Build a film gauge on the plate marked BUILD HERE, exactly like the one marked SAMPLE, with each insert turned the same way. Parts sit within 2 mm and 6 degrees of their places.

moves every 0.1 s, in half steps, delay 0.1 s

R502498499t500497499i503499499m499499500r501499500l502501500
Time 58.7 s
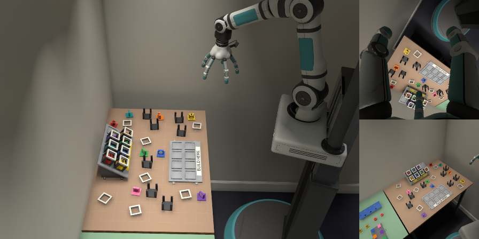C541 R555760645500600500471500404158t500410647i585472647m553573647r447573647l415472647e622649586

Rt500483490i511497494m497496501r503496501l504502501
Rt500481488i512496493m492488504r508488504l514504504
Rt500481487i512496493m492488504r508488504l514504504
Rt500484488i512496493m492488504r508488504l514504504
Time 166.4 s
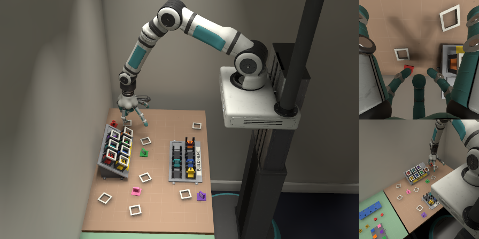C541 R440817621493600501419495442094t500381627i611464629m516521647r512483593l475492647e497669602

R426530539500524504500
R448530526499516503500
R474528514499508503500
R491516504
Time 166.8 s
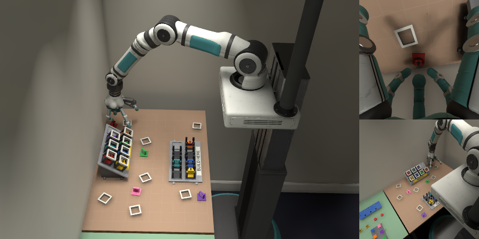C541 R424824629492600502410494457094t500381627i611464629m516521647r512483593l475492647e494687604

R498502501
hold
R502498499
hold
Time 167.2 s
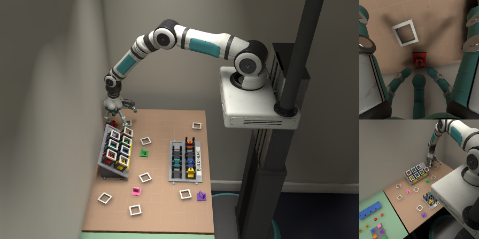C541 R422827630491600501409493459094t500381627i611464629m516521647r512483593l475492647e493690605

hold
hold
R501498497
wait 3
R503512501
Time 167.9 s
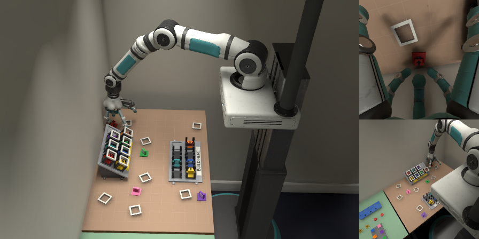C541 R422827630491600502409493459094t500381627i611464629m516521647r512483593l475492647e493691605

R503528501
R504532500
R503524501
R503512501
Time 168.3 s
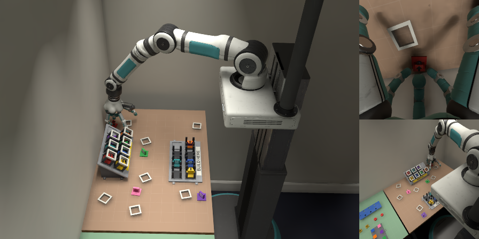C541 R422833630492600501409493459094t500381627i611464629m516521647r512483593l475492647e493695605

hold
hold
hold
Rm496495500l506502500
hold
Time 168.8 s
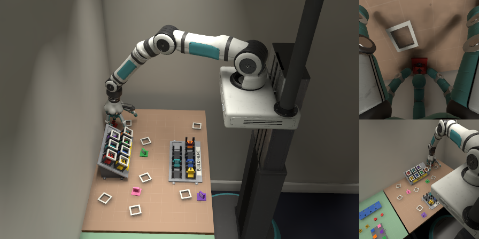C541 R422834630491600502409493459094t500381627i611464629m516521647r512483593l475492647e493697605

Rl506502500
Rm497496500l505502500
R502498499m496495499l506502498
Rm496494499l508503498
Rm495493498l509504497
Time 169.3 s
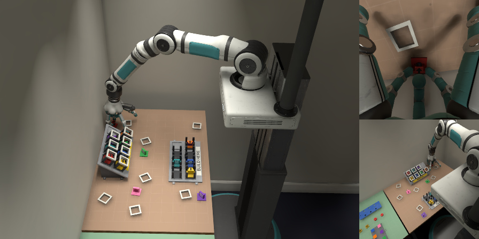C541 R422834630491600502409493459091t500381627i611464629m513517648r512483593l480493648e493697605

Rm493492496l509505496
Rm491492494l511506494
Rl510507494
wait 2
R502488499
R505474497
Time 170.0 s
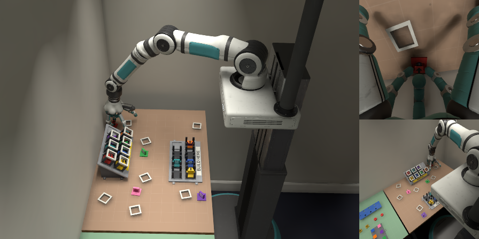C541 R422834630491600501409493459090t500381627i611464629m513516648r512483593l481493648e493697605

R525454486502492499500
R551444472502484499500
R573448457502474499500
R589462445503464496500
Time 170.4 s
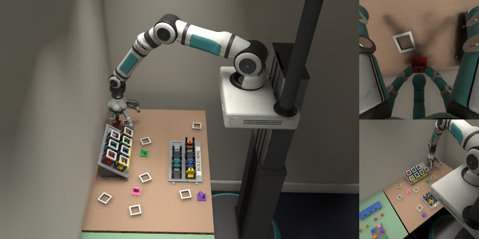C541 R429824626491600502413493451090t500381627i611464629m513516648r512483593l481493648e494684604

R595470438502458495500
R593476435502454495500
R590484434503450496500
R588490433503448496500
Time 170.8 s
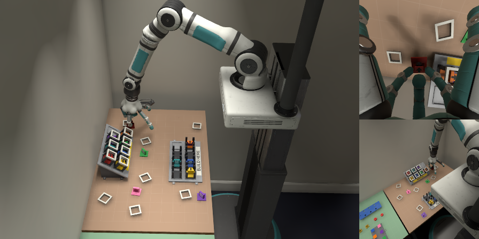C541 R450818612493600502434497425090t500381627i611464629m513516648r512483593l481493648e497666599

R584494430502446495500
R582496429500446496500
R580496425501446497500
R577496424501444497500
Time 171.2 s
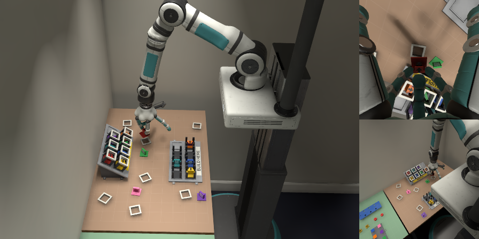C541 R468817596495600501470499405090t500381627i611464629m513516648r512483593l481493648e499658591

R574496421500444496500
R573496420500446496500
R571496416501448497500
R569496412499450498500
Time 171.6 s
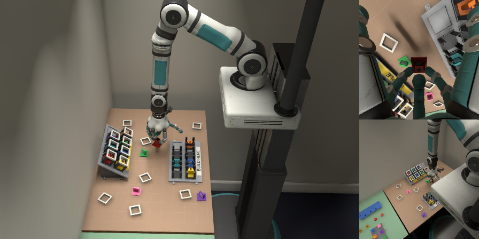C541 R482817581497600500507501400090t500381627i611464629m513516648r512483593l481493648e500653580

R568496409501452497500
R565496408501456497500
R557496414499462498500
R549498424499468498500
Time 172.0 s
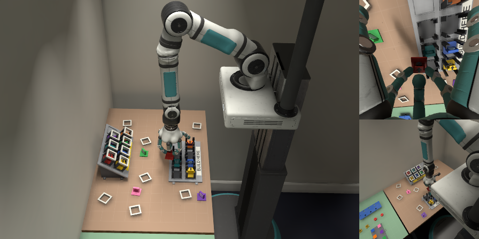C541 R497816560499600500542501409090t500381627i611464629m513516648r512483593l481493648e502652561

R536508446499478498500
R524514467499488498500
R508510485
hold
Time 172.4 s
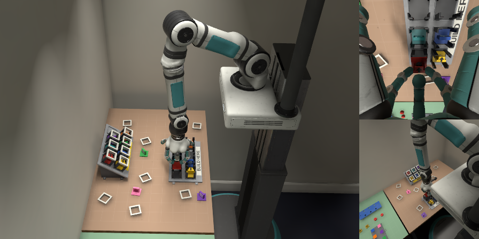C541 R506818547500600501558500419090t500381627i611464629m513516648r512483593l481493648e505653547

hold
hold
R503498501
hold
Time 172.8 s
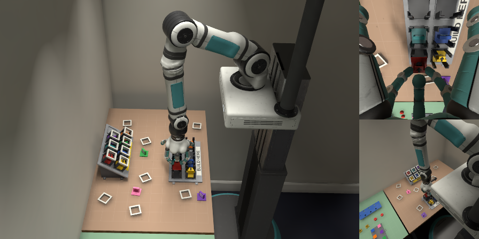C541 R505818547500600500558500418090t500381627i611464629m513516648r512483593l481493648e504654546

R503500501
R503502501
R502504499
R501504497
R504508498500502500500
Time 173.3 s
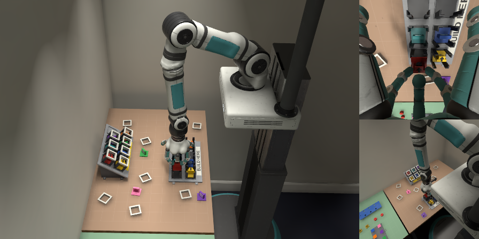C541 R506819546500600500558500418090t500381627i611464629m513516648r512483593l481493648e504654546

R503514501
R503522501
R501530502
R502534504
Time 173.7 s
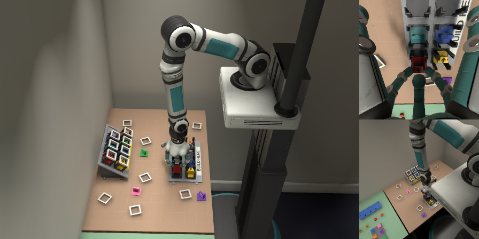C541 R506822546500600500557500418090t500381627i611464629m513516648r512483593l481493648e503658545

R502532504
R502524504
R504516503
R504508503
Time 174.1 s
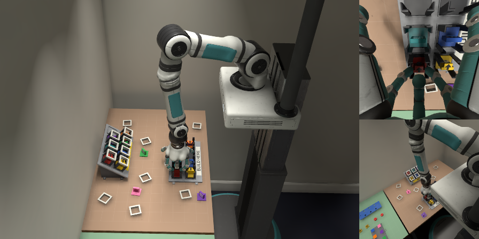C541 R505829546500600500557500418090t500381627i611464629m513516648r512483593l481493648e499665544

hold
hold
Rm503504500l495498500
Rm503505500
Rm503505500l494498500
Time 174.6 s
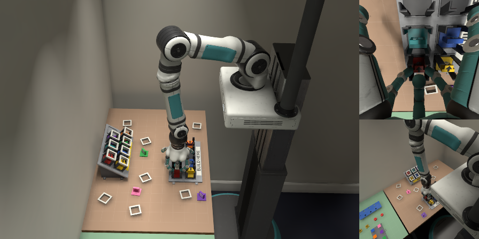C541 R506830546500600500557500418090t500381627i611464629m513515647r512483593l481493648e499666544

Rm503505500l495499500
R501498502l499500500
Rm500500501l501501501
Rm499498501
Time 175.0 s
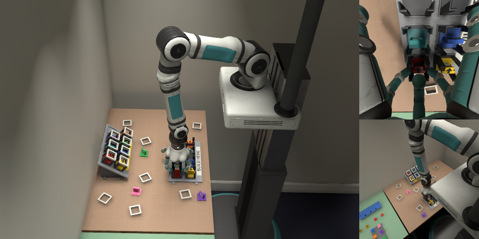C541 R506831546500600500557500418094t500381627i611464629m517520647r512483593l475491647e499667544

Rl502501500
hold
hold
hold
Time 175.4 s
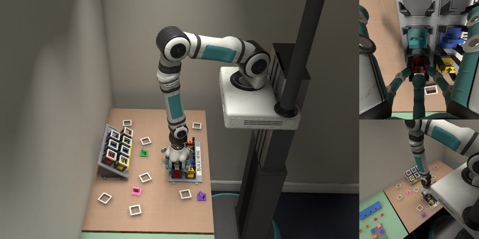C541 R506831546500600500557500418093t500381627i611464629m516519648r512483593l477492648e499667544

hold
hold
R502498504
hold
hold
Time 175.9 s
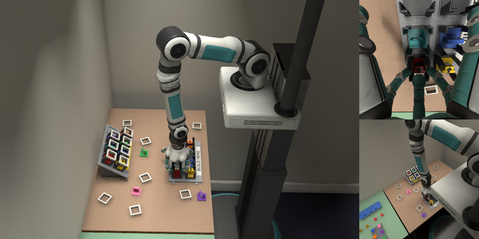C541 R506831546500600500557500418093t500381627i611464629m516518648r512483593l477492648e499666544

hold
R503478501
R504456498498504501500
R515450489500522500500m500501499l499500499
